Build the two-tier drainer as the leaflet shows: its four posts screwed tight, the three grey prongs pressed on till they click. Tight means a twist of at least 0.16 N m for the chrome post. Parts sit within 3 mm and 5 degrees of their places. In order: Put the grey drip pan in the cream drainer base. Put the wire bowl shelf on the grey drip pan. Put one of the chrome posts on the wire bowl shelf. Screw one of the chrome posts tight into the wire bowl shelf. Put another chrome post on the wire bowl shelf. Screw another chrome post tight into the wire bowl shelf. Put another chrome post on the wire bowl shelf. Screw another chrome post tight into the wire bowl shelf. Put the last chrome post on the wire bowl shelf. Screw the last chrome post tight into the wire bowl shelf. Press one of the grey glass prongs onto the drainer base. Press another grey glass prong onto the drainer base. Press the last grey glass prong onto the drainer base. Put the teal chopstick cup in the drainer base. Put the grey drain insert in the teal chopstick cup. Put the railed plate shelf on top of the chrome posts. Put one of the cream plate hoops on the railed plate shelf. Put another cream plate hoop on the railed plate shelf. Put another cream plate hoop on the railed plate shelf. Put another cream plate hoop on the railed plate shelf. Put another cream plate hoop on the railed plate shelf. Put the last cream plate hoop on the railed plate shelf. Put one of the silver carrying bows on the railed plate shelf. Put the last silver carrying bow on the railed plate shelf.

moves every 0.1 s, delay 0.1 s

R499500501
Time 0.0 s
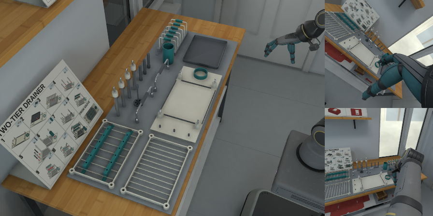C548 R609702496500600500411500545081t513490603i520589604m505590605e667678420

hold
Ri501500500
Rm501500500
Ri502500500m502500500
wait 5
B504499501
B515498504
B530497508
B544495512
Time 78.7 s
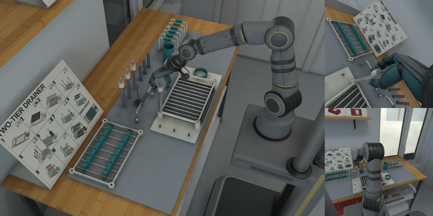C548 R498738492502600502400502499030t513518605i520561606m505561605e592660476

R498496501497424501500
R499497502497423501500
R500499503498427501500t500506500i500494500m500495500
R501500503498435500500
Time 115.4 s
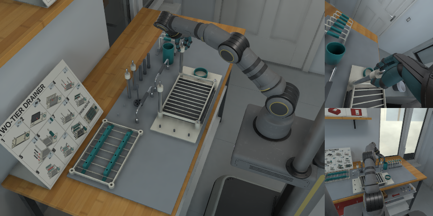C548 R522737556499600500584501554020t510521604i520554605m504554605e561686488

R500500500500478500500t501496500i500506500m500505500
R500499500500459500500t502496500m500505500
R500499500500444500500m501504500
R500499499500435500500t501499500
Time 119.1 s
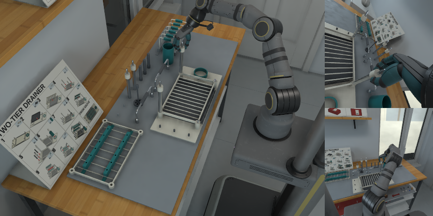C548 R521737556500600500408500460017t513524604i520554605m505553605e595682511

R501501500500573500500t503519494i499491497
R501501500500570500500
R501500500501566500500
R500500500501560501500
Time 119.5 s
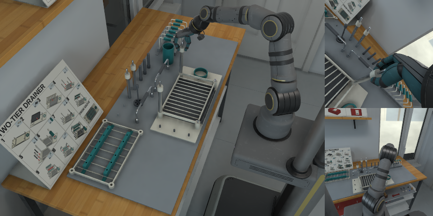C548 R521737555501600499406502534017t512524604i520553605m505553604e597667495

R500499500501555501500
R499499500501553501500
R499500500501554500500
R499500500501559499500
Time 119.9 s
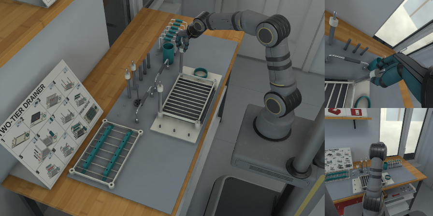C548 R522737555500600498448502585017t512525604i521554605m505554605e590663483

R499500501502565499500
R499499501502570498500e455522501
R499499501502573498500
R499499501502573497500
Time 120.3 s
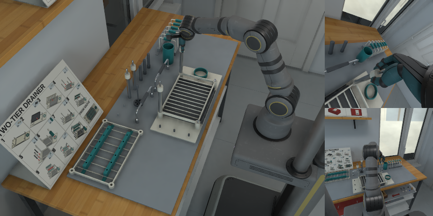C548 R522737555499600498511502599017t512524604i521554605m505553604e580666479

R500499501501571498500t502514496i498493498m500494498
R500500500501563498500t501505499i499498500m500498500
R500500500501553498500t501500500i500501500m500501500
R500500499500535498500t501500500i501502500m500502500
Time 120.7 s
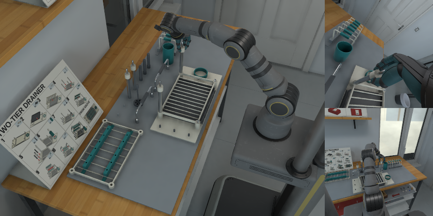C548 R521737556498600499574502567019t511522605i520553606m505553605e565679485

R500500499500518498500t501500500i501503500m500502500
R500500499500497499500t501499500i500504500m500503500
R500500499500478499500t502496499i500506500m500505500
R500500500500459500500
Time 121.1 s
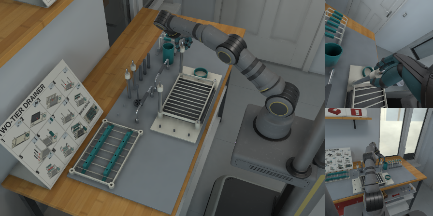C548 R521737556499600500585500552024t511520605i521557605m505556605e560687489

R500500499500444500500m500503500
R500499499500434500500t500499500i499501500
R500500498500429500500
R500500498500427500500
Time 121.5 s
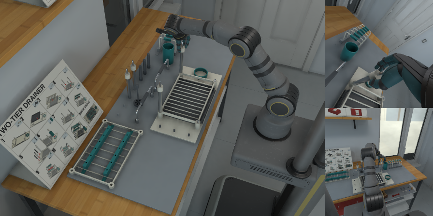C548 R521737556500600499545501589031t513517604i520561605m505560605e568675482

R500500499500428500500m500501500
R500499499501432500500
R500498500501438501500
R500498501501443501500
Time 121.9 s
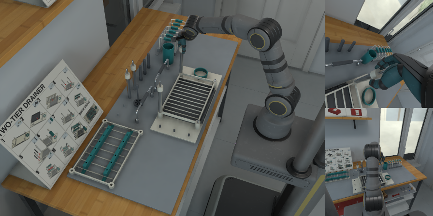C548 R521738555501600498481502598031t513517604i520561605m505561605e583665480

R500498502501447501500
R500499502501446501500
R500498502500443502500
R499498502500437502500e527519548
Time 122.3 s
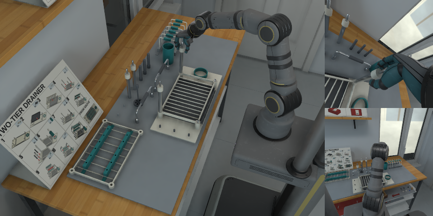C548 R522738555502600500425502566031t513517604i520561605m505561605e591663485

R499497502499432503500
R499496503499428503500
R500496503498427503500
R500497502498427503500
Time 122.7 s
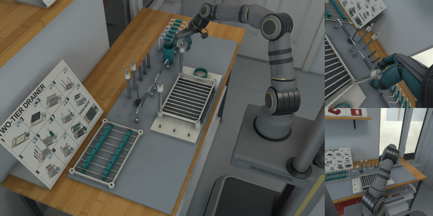C548 R521738555502600501401502513031t513517604i520561605m505561605e598670499

R501499502498429502500t500502500i500497500m500498500
R502500502498436501500t500505500i500495500m500496500
R503501502499447500500i500495500m500496500
R503502500499465500500t500504500i500495500m500496500
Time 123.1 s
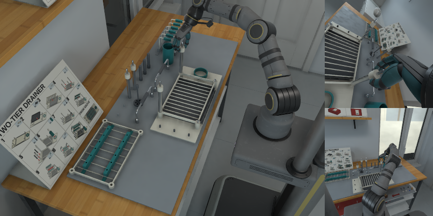C548 R521736556500600501423500436025t513520604i520557605m505559605e592687514

Rt500503500i500495500m500496500
R502502499499492499500t500503500i500499499m500496500
Rt500499500i500500499m500496500
Rt501502500i500496499m500499500
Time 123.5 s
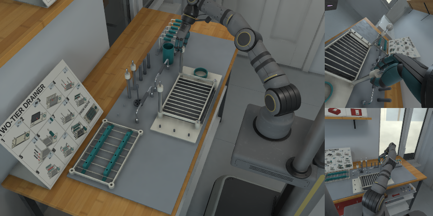C548 R521737555500600500439500420020t512523604i520555605m505555605e582698516

R501500500t501510498i499492499m500497499
Rt502517495i499489498m500494497
Rt502518494i498489497m500492497
R501500500500502500500t502519494i498488497m500491497
R500499500500512500500t502518494i498488496
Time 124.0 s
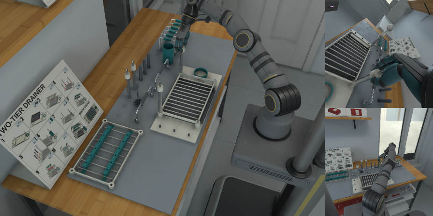C548 R521737555500600500440500420017t513524604i520554606m505554605e581699516

R500499500500525500500
R500499500500542500500
R501500500500556500500
R501500500500566500500
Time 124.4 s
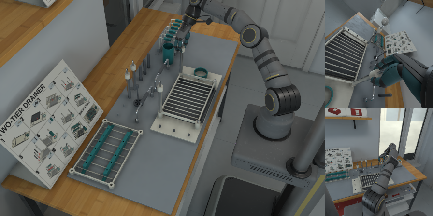C548 R521737555500600500430500429017t512524604i521553606m506553605e588691515

R501500500500571500500
R501500500500573500500
R501500500500573500500
R502501500501571500500t504519494i498491497
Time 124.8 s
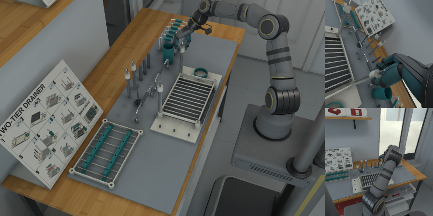C548 R521737555501600500400501496017t511523604i520552605m506553605e598673503

R501500500501566501500
R501500500501560501500
R501500500501555501500
R500499500501553501500
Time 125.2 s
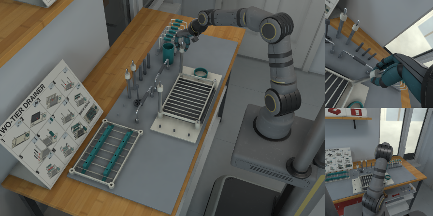C548 R521737555501600499417502556017t511524604i520553605m506553605e594664488

R500500500501555500500
R500500500501560500500
R500500500501565499500
R499499501502570498500
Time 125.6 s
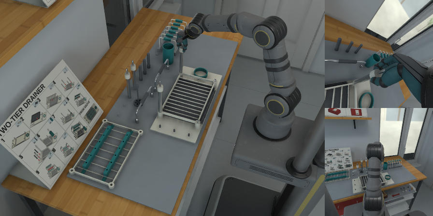C548 R522737555499600498468502595017t512524604i520553606m506554605e585664480

R499499501502573498500
R499499501502573498500t504519494i498489497m499491496e449541516
R500499500501572498500t503515496i499492498m499494498
R500500500501564498500t501505498i500498499m500498499
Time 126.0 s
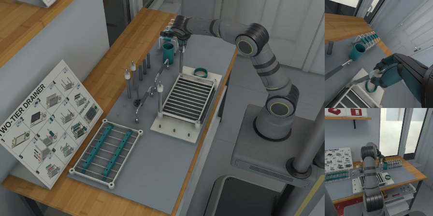C548 R522737555499600499539502592017t512523604i520553605m506553605e572672480

R500500500500553498500t501500500i500501500m501501500
R500500499500535498500t501500500i500503500m501502500
R499500499500518499500t502500500i500503500m500503500
R500500499500497499500t501499500i500504500m500503500
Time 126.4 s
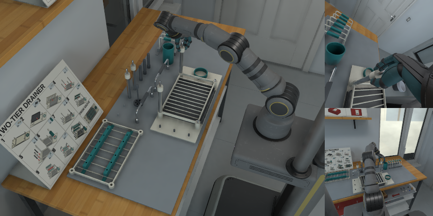C548 R522737556499600500584501554021t511521605i521553605m506554605e561686488

R500500499500478500500t501496500i500507500m500506500
R500499500500459500500t501495500m500505500
R500499499500444500500t501498500
R500499499500434500500m499501500
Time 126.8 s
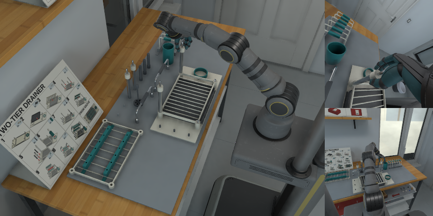C548 R521737556500600500577500564030t512518605i521560605m506560605e562683486

R500500498500429500500i499500500
R500500498500427500500
R500500498500428500500
R500499499501432501500
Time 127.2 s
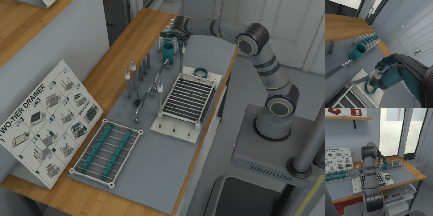C548 R521737556500600499518501598031t513517605i520561605m505561605e576669480

R500498500501438501500
R500498501501443501500
R500498502501447501500
R500499503500446501500
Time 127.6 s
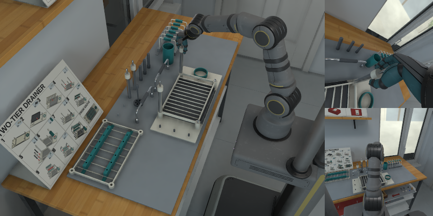C548 R521738555501600499459502591031t513517605i520561605m505561605e588663481

R500498503500443502500
R499498503500437502500e527518548
R499497502499432503500
R499496502499428503500
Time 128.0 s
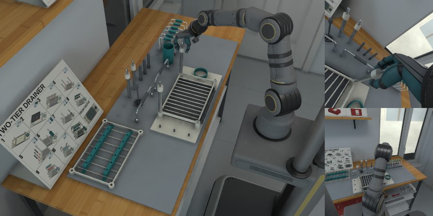C548 R522738555503600500412503547031t513517605i520561605m505561605e595665491

R500495502498427503500
R501496502498427503500
R502498502498429502500t500504500i500497500m500497500
R502500502498436501500t500506500i500495500m500495500
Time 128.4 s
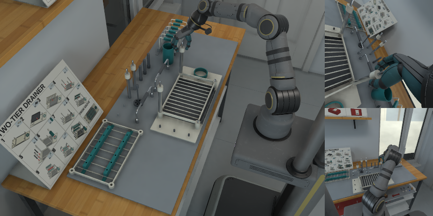C548 R521737555501600501403502475031t513517605i520561605m505561605e597677507

R502502502499447501500i500495500m500495500
R502502500499465500500t500505500i500495500m500495500
Rt500499500i500495500m500495500
R503501499499492499500i500499500m500495500
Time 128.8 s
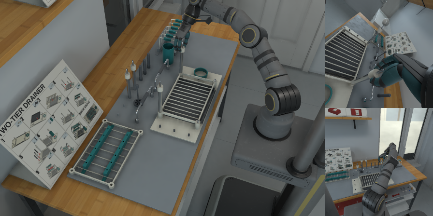C548 R521737556499600501434500425021t513522605i520556606m505555605e584695516

R502501500t500502500i500498500m500499500
Rt500510498i500495499m500497499
Rt501517495i499492497m500494497
Rt502521493i499489496m500491496
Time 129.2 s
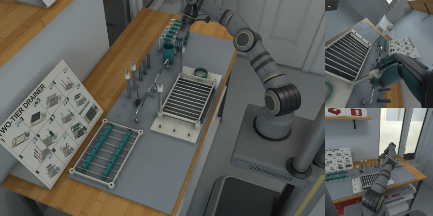C548 R521737555500600500440500420019t513523605i520555606m505553606e581699516

Rt502519494
R501500500499502500500
R501500500499512500500i498490497
R501500500500525500500
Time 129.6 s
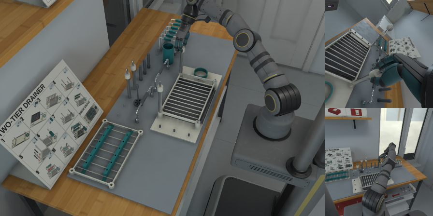C548 R521737556500600500439500421017t513524604i521554605m505553605e581699516

R501499500500542500500
R501500499500556500500
R501500499500566500500
R501500499499571500500
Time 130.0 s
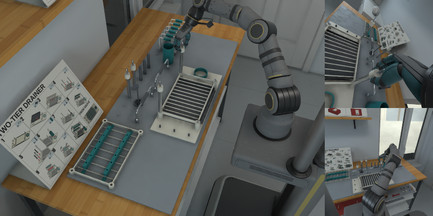C548 R521737556500600500412500452017t512524605i521554605m506552605e592686514

R501500499499573500500
R501501499500573500500
R501501500500571500500t504520493
R501500500500567501500
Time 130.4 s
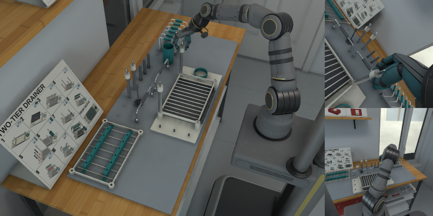C548 R521737555501600500403502524017t511524604i521553605m506553605e598670499

R501500500500561501500
R500500500501556501500t506519494
R500500500501554501500
R499500500501555500500
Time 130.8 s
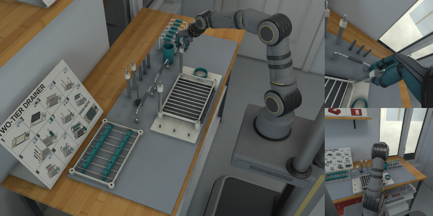C548 R522737555501600499437502577017t512525604i521554605m506553605e592664485

R499500500501560500500
R499499500501565499500
R499499501502570499500
R499499501502573498500e451532508
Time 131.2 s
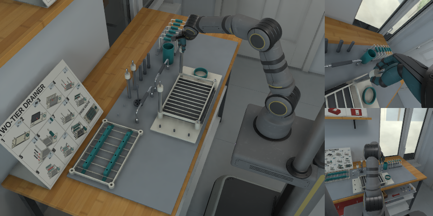C548 R522737555499600497492503600017t514524604i521554605m506553605e582665479

R499499501502574498500
R499499501502572498500t502515496i498492498m499494498
R499500501501564499500t501505498i499498499m500498499
R499500500501553499500t501500500i500501500m500501500
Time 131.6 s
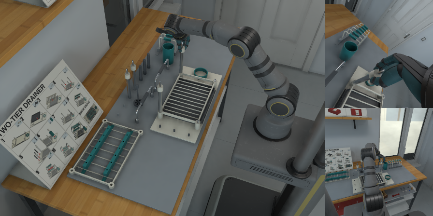C548 R522737555499600499563501578017t513523605i520553605m505552605e568675482

R499500500500535499500t502500500i501502500m501502500
R499500499500518499500t502500500i501503500m500502500
R500500499500497499500t502499500i500504500m500502500
R500500499500478499500t501496500i500506500m500506500
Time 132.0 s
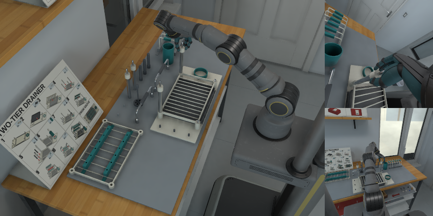C548 R521737556499600500587501550022t513521605i521555605m505555605e560688489

R500499500500459500500t500496499m500506500
R500499500500445500500i499503500
R500499499500435500500t499499500
R500500498500430500500
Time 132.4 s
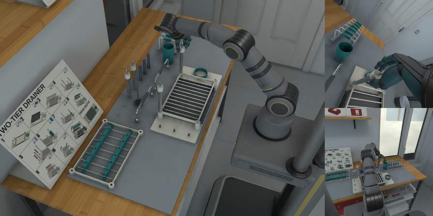C548 R521737556500600499560500580031t514517604i520561605m505561605e565679484

R500500498500427500500
R500500498500428501500
R500499499501432501500
R500498500501438501500
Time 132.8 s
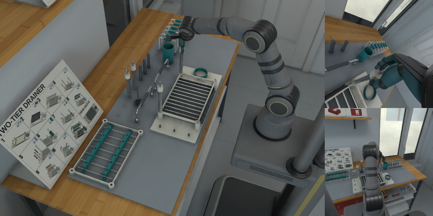C548 R521738555501600498490502599031t513517605i520561605m505561605e579666479

R500498501501443501500
R501498502501447501500
R501499502500446501500
R500498503500443502500
